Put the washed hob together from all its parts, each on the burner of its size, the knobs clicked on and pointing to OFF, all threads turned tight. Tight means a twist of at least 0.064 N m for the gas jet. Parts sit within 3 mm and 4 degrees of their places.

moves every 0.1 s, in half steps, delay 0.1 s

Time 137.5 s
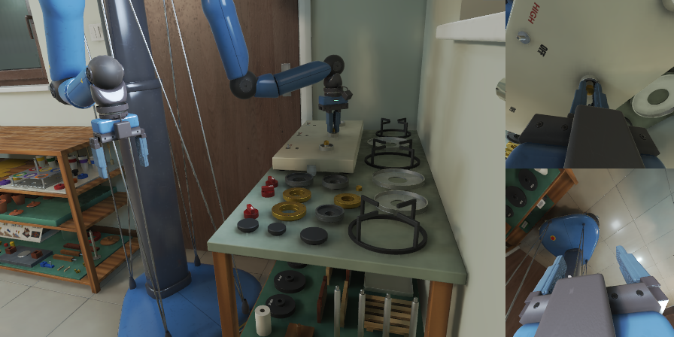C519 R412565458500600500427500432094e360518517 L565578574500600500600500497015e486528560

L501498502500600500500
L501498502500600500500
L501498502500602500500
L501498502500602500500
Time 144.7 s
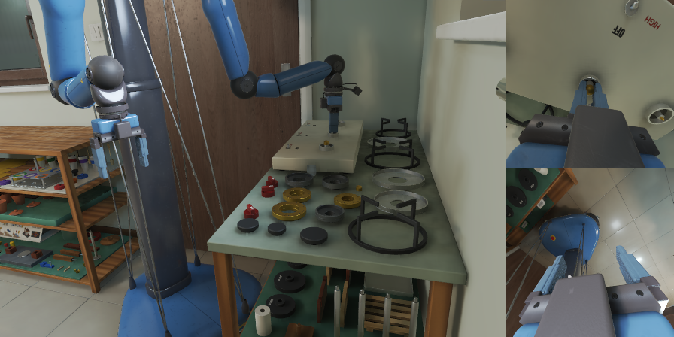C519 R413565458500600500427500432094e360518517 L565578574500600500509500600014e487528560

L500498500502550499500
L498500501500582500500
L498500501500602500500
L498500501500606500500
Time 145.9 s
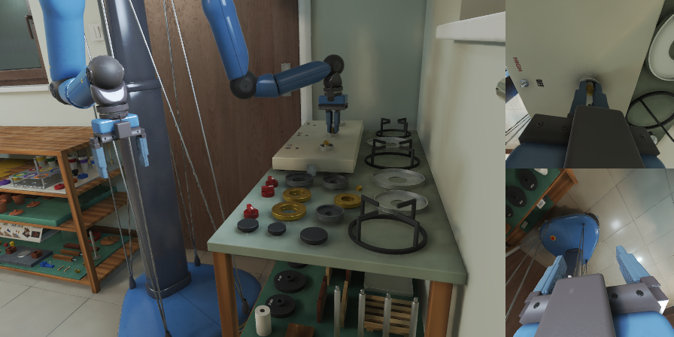C519 R413565458500600500427500431094e360518517 L565578574500600500576500435015e486528560

L500500500500606500500
L500500500500608500500
L500500500500608500500
L500500500500608500500
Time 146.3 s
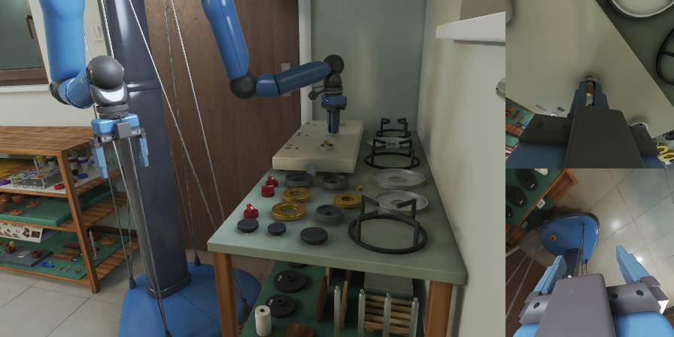C519 R413565458500600500427500432094e360518517 L565578574500600500516500401015e486528560

L500498500500608500500
L500498500500608500500
L500498500500602500500
L500500500500590500500
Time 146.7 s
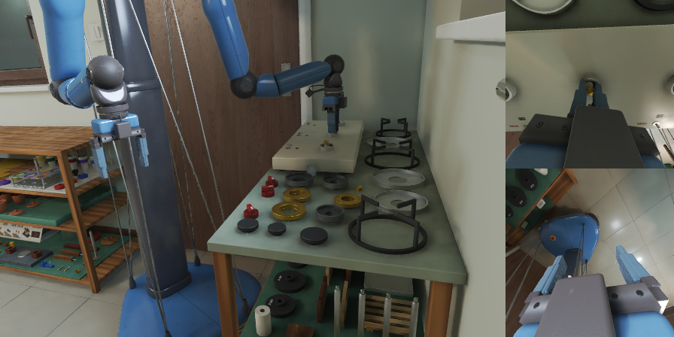C519 R413565458500600500427500432094e360518517 L565578574500600499433499426015e486528560

L500500500502564499500
L500500500502530499500
L500500500500508500500
hold
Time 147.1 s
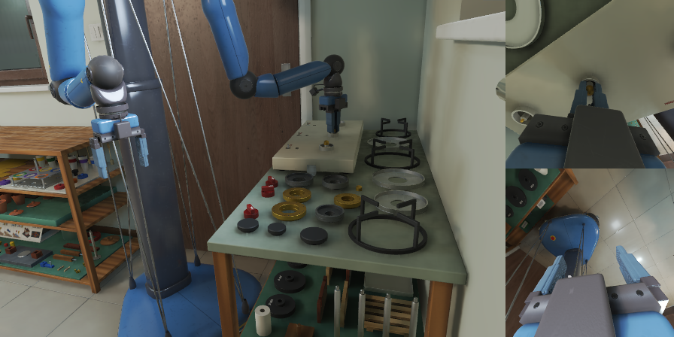C519 R413565458500600500427500431094e360518517 L565578574500600500414500448014e486528560

hold
L500500500500500500510
hold
hold
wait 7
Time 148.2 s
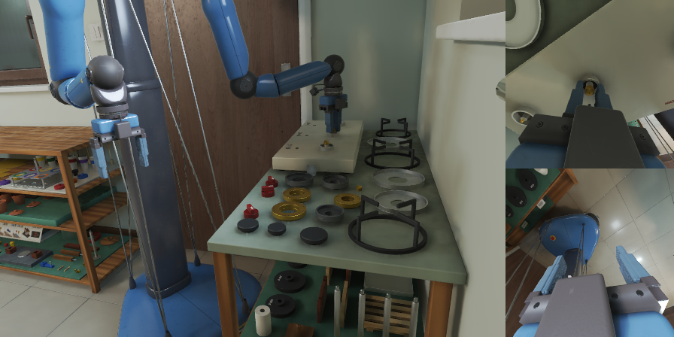C519 R413565458500600500427500431094e360518517 L565578574500600500414500448024e486528560

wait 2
L500486497
L500472493
L498470484
L497476472500498500506
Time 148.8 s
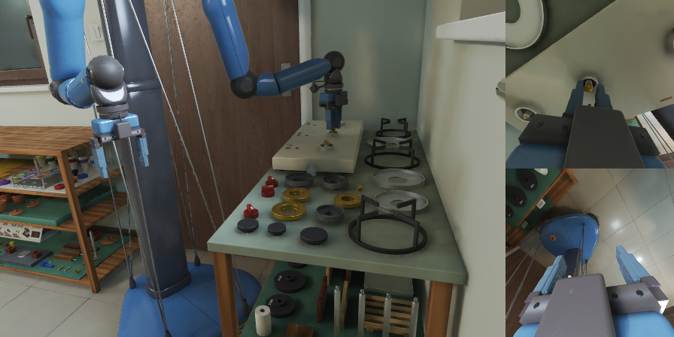C519 R413565458500600500427500431094e360518517 L565574573500600500414500448024e487528560

L497486462500490500500
L498492452498484501500
L498498432498480501500
L497500411500476500500
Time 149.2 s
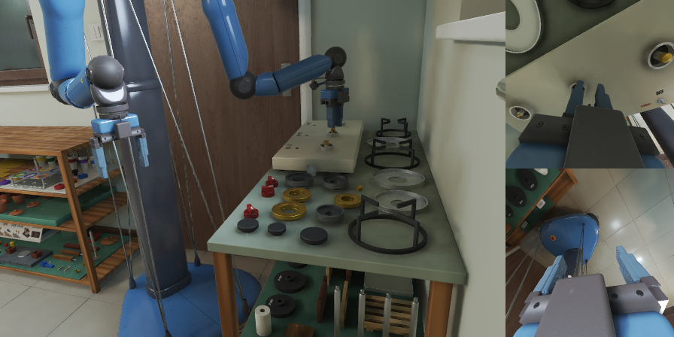C519 R412565458500600500427500431094e360518517 L564571563500600500419500441028e486528559

L495500397500474500500
L496500392500474500500
L496502392500474500500
L497504394499474498500
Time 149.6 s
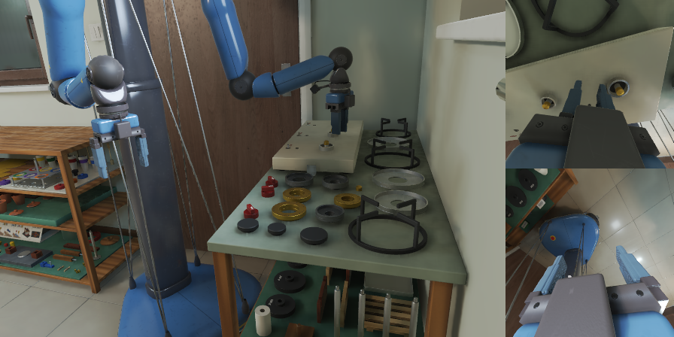C519 R412565458500600500427500431094e360518517 L563572540500600501432500426030e486528555

L496510395497474500500
L496512395498472501500
L497516394498472501500
L497518394499474498500
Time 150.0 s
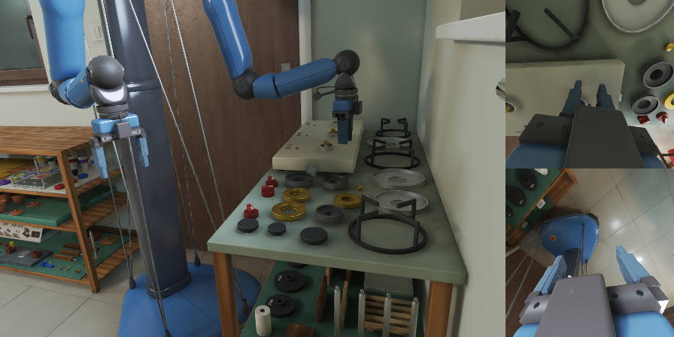C519 R413565458500600500427500431094e360518517 L562574517500600501449500414030e489527549

L496520395499474498500
L496520395498474501500
L497518396498474501500
L497518404499476498500
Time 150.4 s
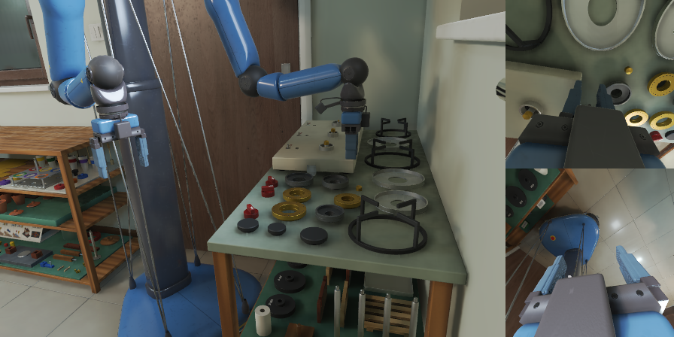C519 R413565458500600500427500431094e360518517 L561579491500600501470501405030e496523537

L498514422499478498500
L499512444497482500500
L498512460498488501500
L499514468498494501500
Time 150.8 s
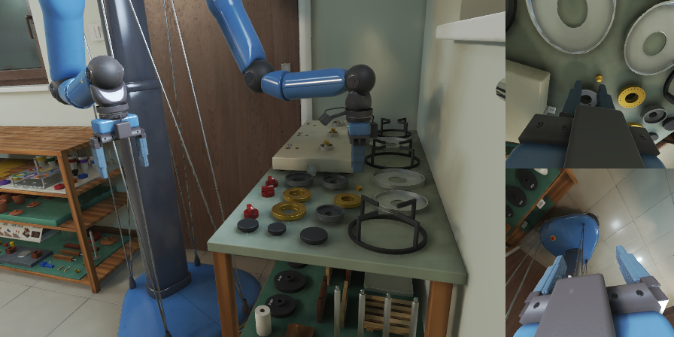C519 R413565458500600500427500431094e360518517 L560582477500600500483500401030e500520529

L500516480
L499516488
L499510496
hold
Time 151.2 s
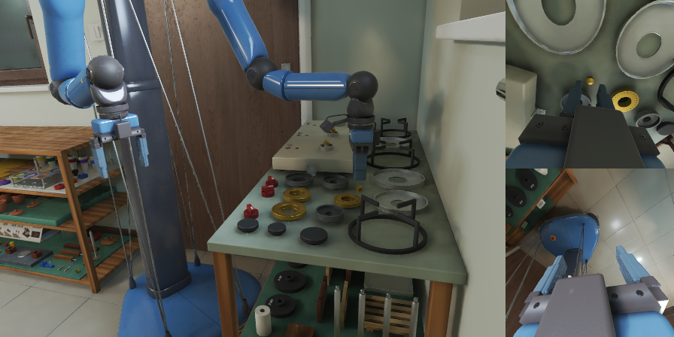C519 R413565458500600500427500431094e360518517 L560585473500600500484500401030e502518527

hold
hold
L500508500
L499520498502500499500
L500528497
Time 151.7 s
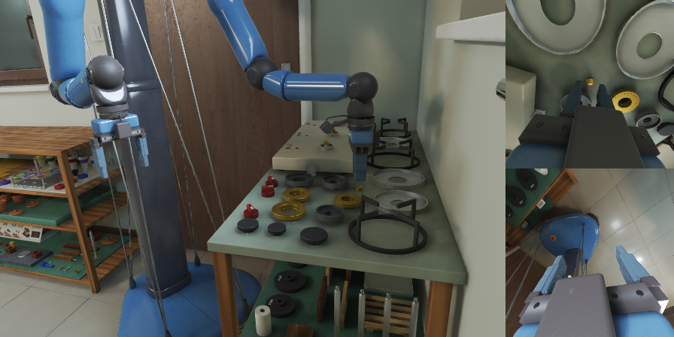C519 R412565458500600500427500431094e360518517 L560586474500600500484500401030e502518527

L500530500
L500526500
L500520500
L500510500
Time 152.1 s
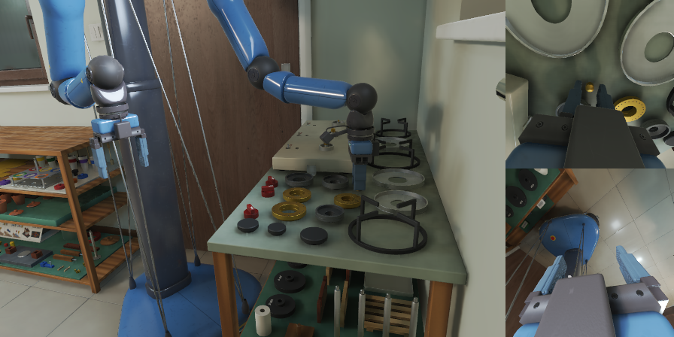C519 R413565458500600500427500431094e360518517 L560593473500600500484501401030e503518526

hold
hold
L500500500500500500470
hold
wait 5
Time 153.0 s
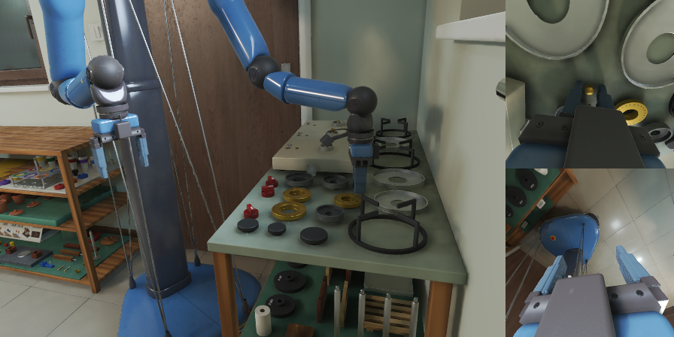C519 R413565458500600500427500431094e360518517 L560594473500600500484500401030e503517526

hold
hold
hold
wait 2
L500486503
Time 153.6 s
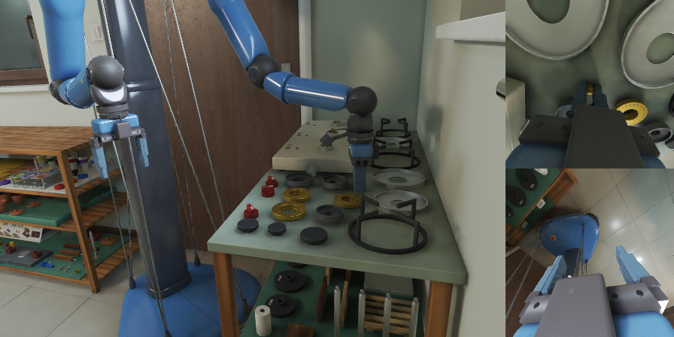C519 R413565458500600500427500431094e360518517 L560594473500600500484500401014e503517526

L501470504
L502458513
L502454523500498500500
L502466526500492500500
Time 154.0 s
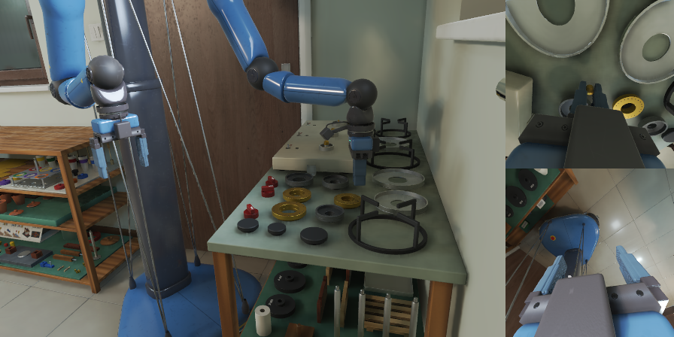C519 R413565458500600500427500431094e360518517 L561587475501600500484500401014e501519529

L503480525500484500500
L505484538500480500500
L508480556500476500500
L509472577500470500500
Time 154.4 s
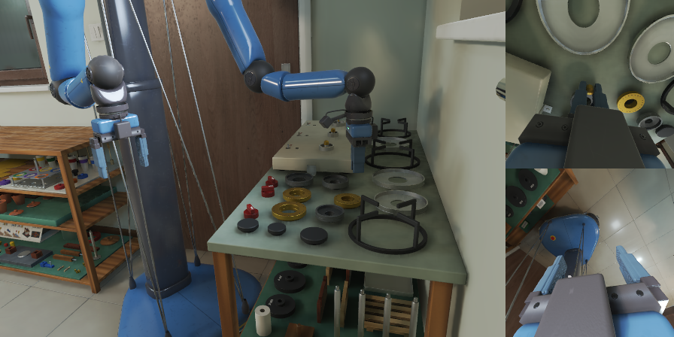C519 R413565458500600500427500431094e360518517 L562582483501600500496500400014e498522534

L511466591500466500500
L511466598501464502500
L513466599501462502500
L513466599503462500500
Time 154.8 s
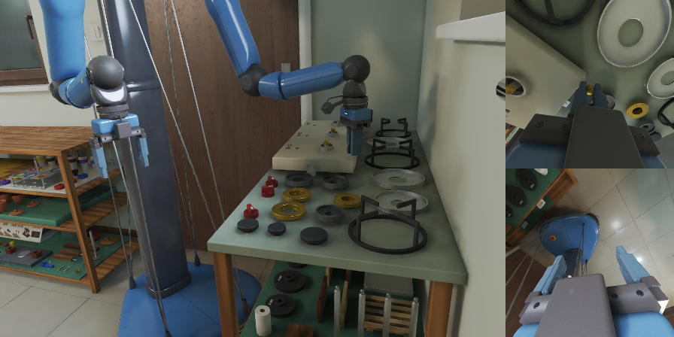C519 R412565458500600500427500431094e360518517 L564575503500600500523500403014e494525544

L511468598503464500500
L512474595500468500500
L511480591500470500500
L509486577503472500500
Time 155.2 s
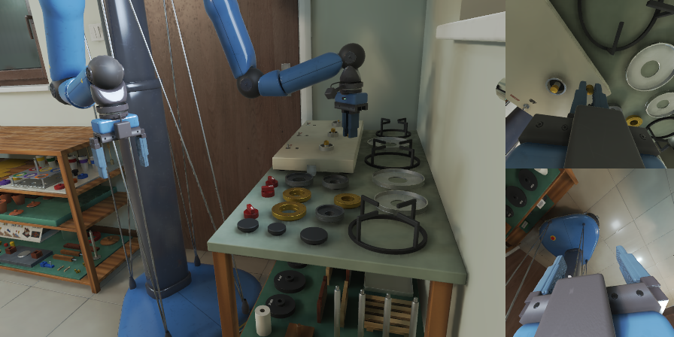C519 R413565458500600500427500432094e360518517 L566569522500600500545500411014e493527549

L508490566503474500500
L510494572500470500500
L511496583500466500500
L512498592502464499500
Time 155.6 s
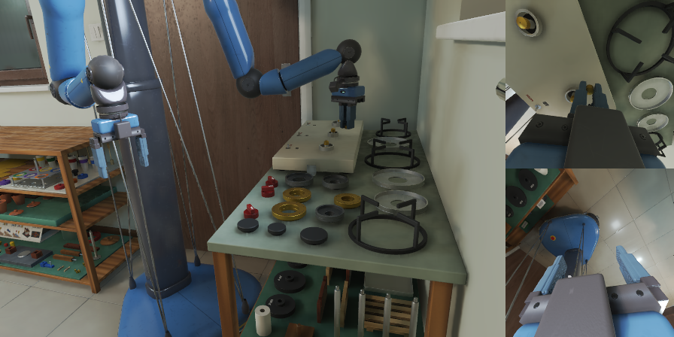C519 R413565458500600500427500431094e360518517 L569566541500600500567500425014e492527554

L513500597502464499500
L511500598500464500500
L511498598500462500500
L511498598503462500500
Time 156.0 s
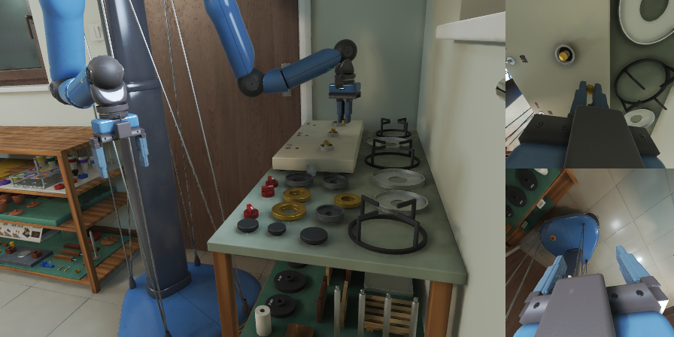C519 R413565458500600500427500431094e360518517 L571566560500600500583500444014e493527558

L511500598503464500500
L513500597500464500500
L514498598500464500500
L511500598502464499500
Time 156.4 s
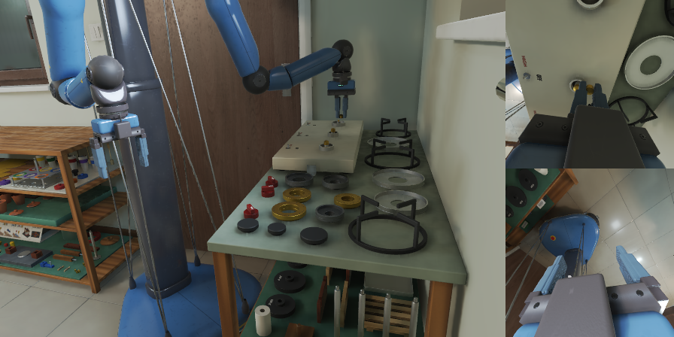C519 R413565458500600500427500431094e360518517 L574566582500600500595500470014e498525564

L511500598502464499500
L512498595500464500500
L510498586501466502500
L508498566503472500500
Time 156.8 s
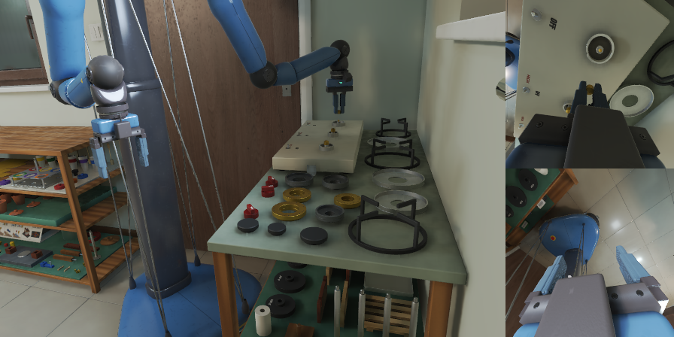C519 R413565458500600500427500431094e360518517 L577566606500600499600500501014e506520575

L507500547502478499500
L504500529500484500500
L502500520500486500500
L502506520
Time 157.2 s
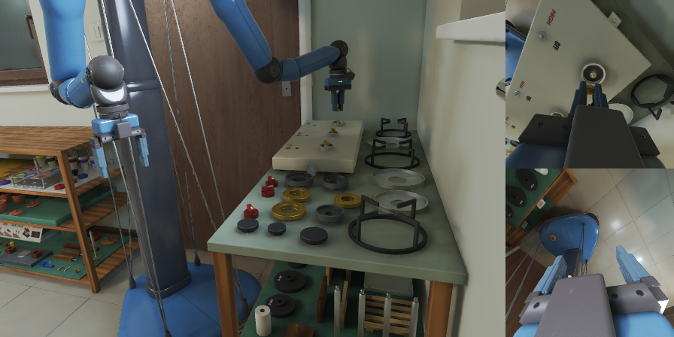C519 R413565458500600500427500431094e360518517 L578566615499600500599501515014e508518578

L502512523
L503512518
L501510509
L500506503
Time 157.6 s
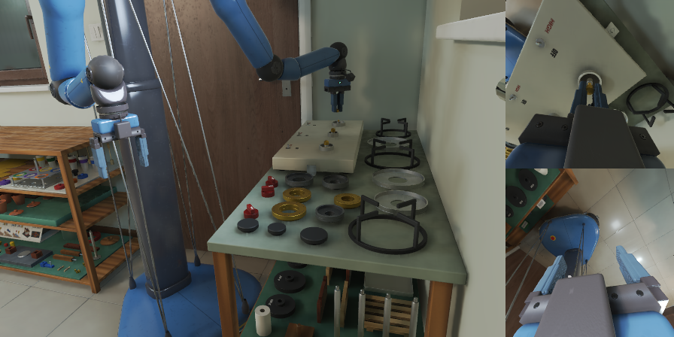C519 R413565458500600500427500431094e360518517 L578568620499600500598501519014e509517580

hold
L499500498
hold
L500502497
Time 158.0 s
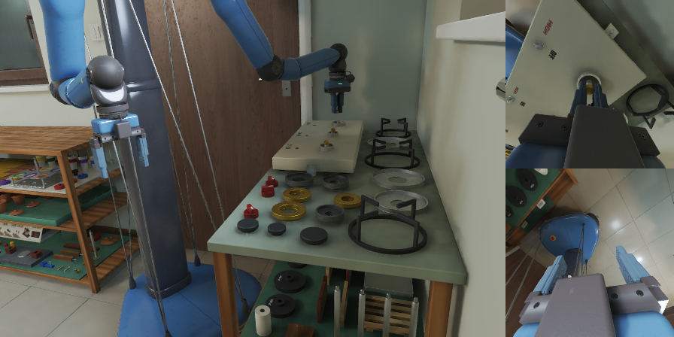C519 R413565458500600500427500431094e360518517 L578569620500600500598500519014e509517580

L503508490
L504516485
L504520485
L503518488
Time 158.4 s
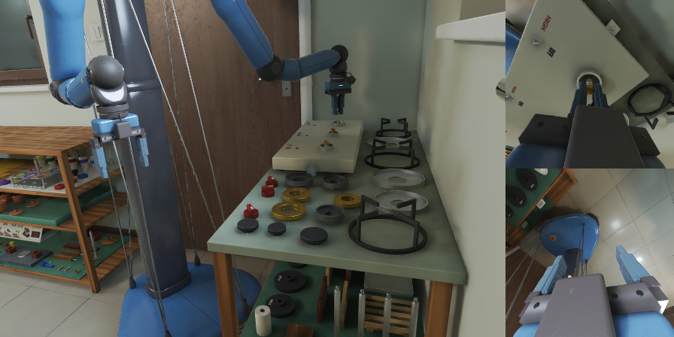C519 R413565458500600500427500431094e360518517 L579572618499600500598500519014e509518579

L501516494
L502516499
L500514500
L500512500
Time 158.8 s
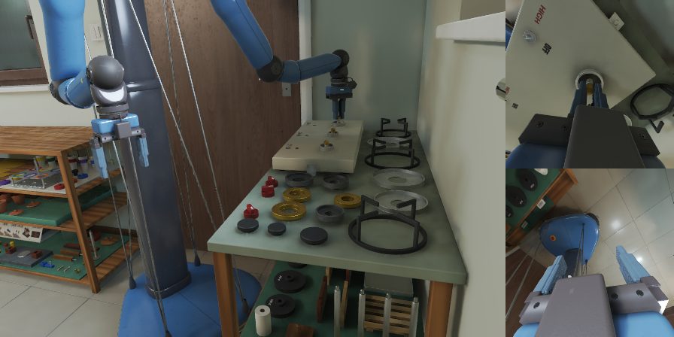C519 R413565458500600500427500431094e360518517 L579576617499600500598501519014e509518579

hold
hold
hold
L500502500500514500500
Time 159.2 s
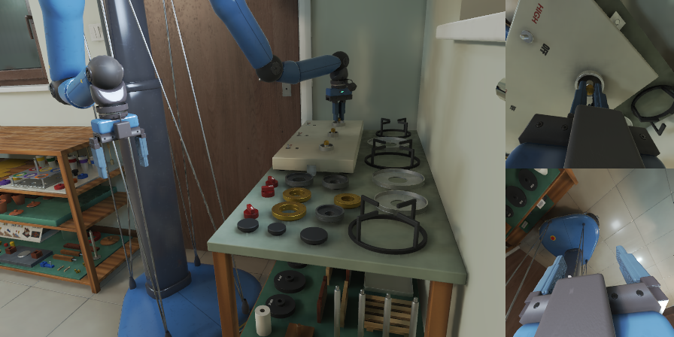C519 R412565458500600500427500431094e360518517 L579577617500600500598500519014e509518579

L500502500500536500500
L500502500500566500500
L500502500500594500500
L500502500500606500500
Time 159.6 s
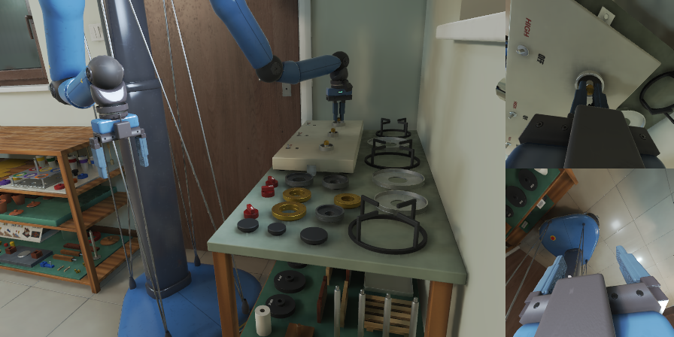C519 R412565458500600500427500431094e360518517 L579577617500600500600500491014e509518579

L500502500500610500500
L500502500500610500500
L500502500500610500500
L500502500500610500500
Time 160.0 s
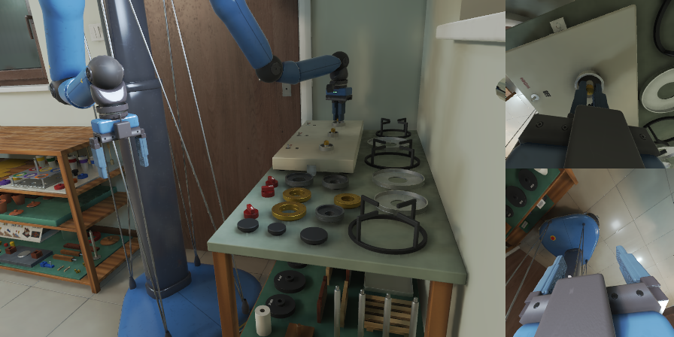C519 R412565458500600500427500431094e360518517 L579577617500600500562500421014e509518579

L500502500500608500500
L500502500500610500500
L500502500500610500500
L500502500500610500500
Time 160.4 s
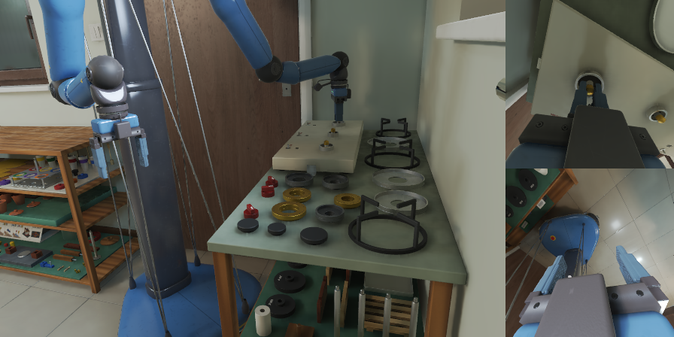C519 R412565458500600500427500431094e360518517 L579577617500600500483501401014e509518579

L500502500500608500500
L500502500500608500500
L500502500500610500500
L500502500500610500500
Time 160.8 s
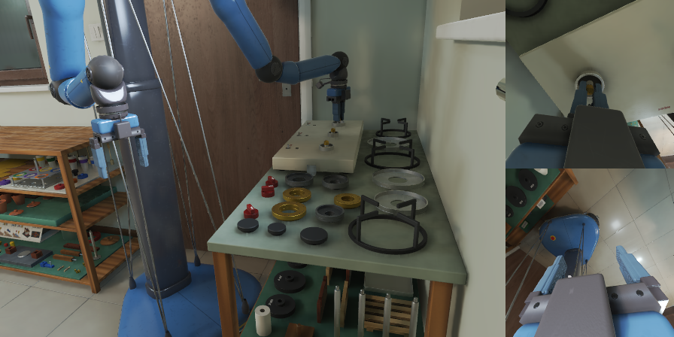C519 R412565458500600500427500431094e360518517 L579577617500600500411500454014e509518579

L500502500500610500500
L500502500500610500500
L500502500500606500500
L500502500500596500500
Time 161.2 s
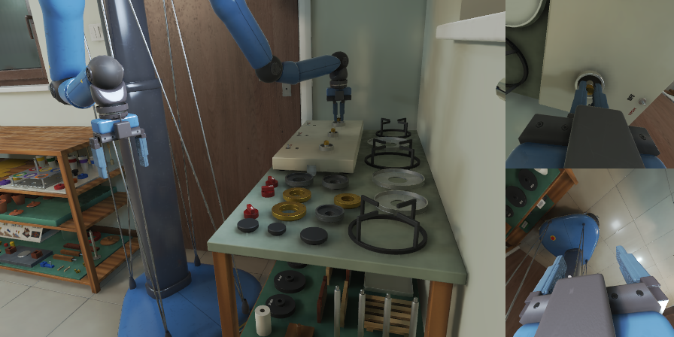C519 R412565458500600500427500431094e360518517 L579577617500600500403500525014e509518579

L500502500500580500500
L500502500500548500500
hold
hold
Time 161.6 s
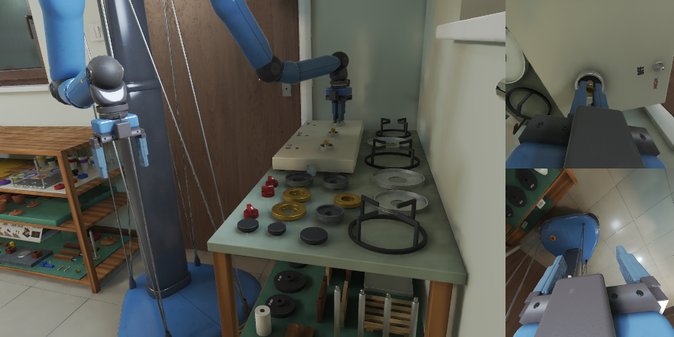C519 R412565458500600500427500431094e360518517 L579577617500600500432500573014e509518579

hold
L500502500500500500510
hold
hold
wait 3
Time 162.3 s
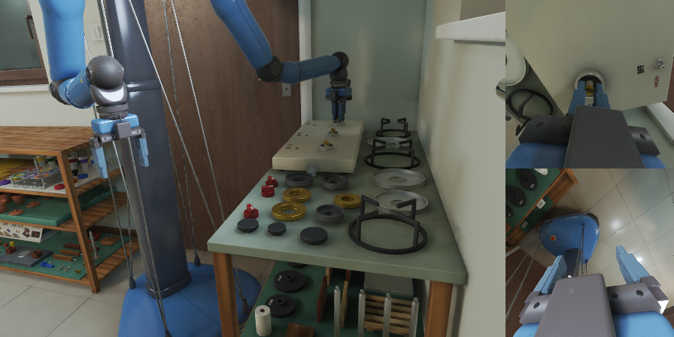C519 R412565458500600500427500431094e360518517 L579577617500600500433500574024e509518579

L500500500500492500500
L500502500500478500500
L500502500500452500500
L500502500500418500500
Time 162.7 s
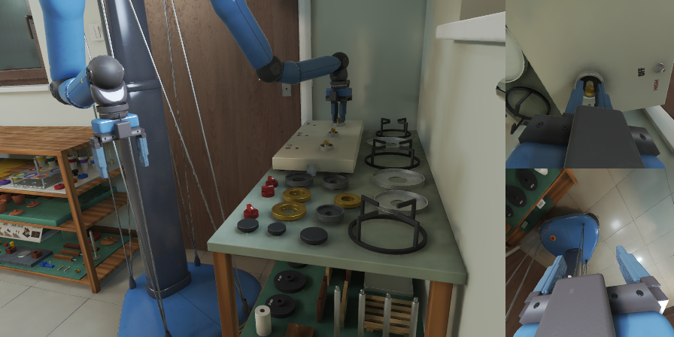C519 R413565458500600500427500431094e360518517 L579578617500600500427500568024e509518579

L500502500500400500500
L500500500500394500500
L500498500500392500500
L500498500500392500500
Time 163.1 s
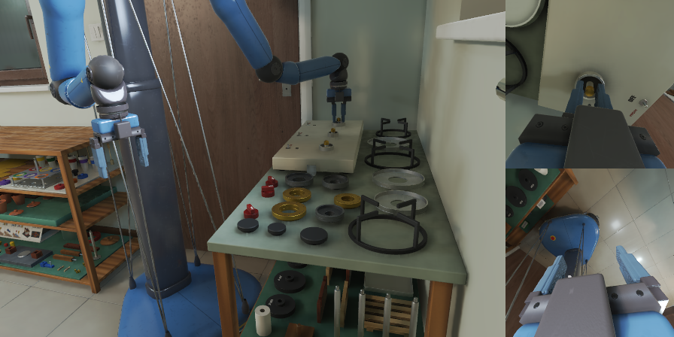C519 R413565458500600500427500431094e360518517 L579578617500600500400500494024e509518579

L500500500500392500500
L500500500500394500500
L500500500500392500500
L500500500500392500500
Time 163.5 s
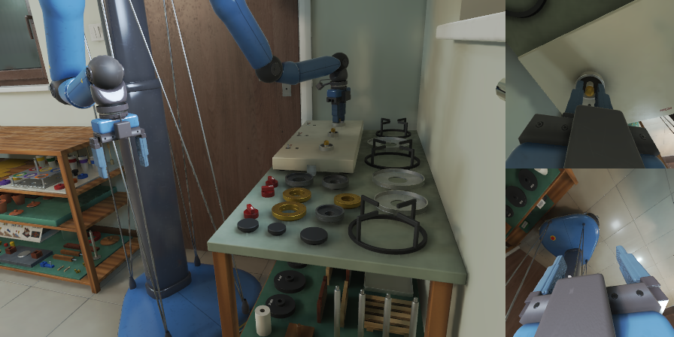C519 R413565458500600500427500431094e360518517 L579578617501600500429501430024e509518579

L500500500500392500500
L500500500500394500500
L500498500500394500500
L500498500500392500500
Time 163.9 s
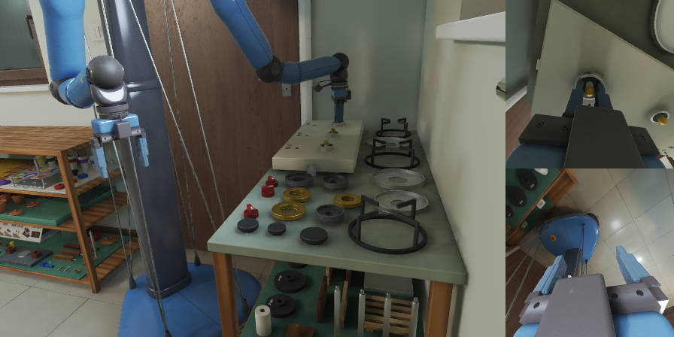C519 R413565458500600500427500431094e360518517 L579578617500600501503501400024e509518579

L500500500499392498500
L500500500499394498500
L498500501500392500500
L500500500500392500500
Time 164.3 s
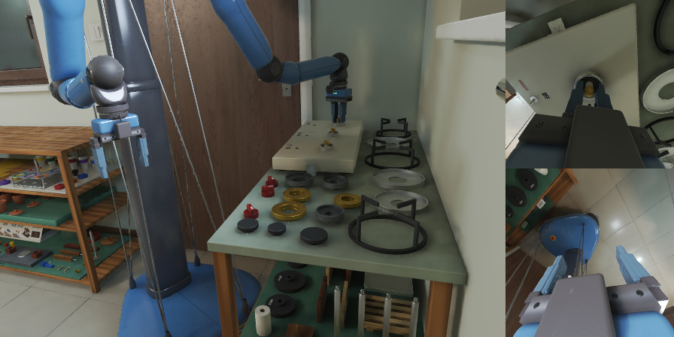C519 R413565458500600500427500431094e360518517 L579578617500600500582500442024e509518579

L499500498500394500500
L499498498500394500500
L500498500500392500500
L500500500500392500500
